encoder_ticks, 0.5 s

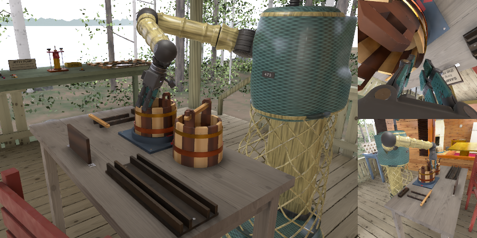R joints 110 48 65 119 -102 -90 -48, 689 -251 956, 21 -34 -92, 88 47 3, 24. Torso joints 624. Base. Camera 1326 688 1271, -63 -71 -32, -75 66 1
3300,2595,2791,3401,888,1028,1501,24,624,0,0,2048

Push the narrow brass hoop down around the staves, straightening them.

3310,2596,2797,3401,900,1019,1496,24,624,0,0,2048
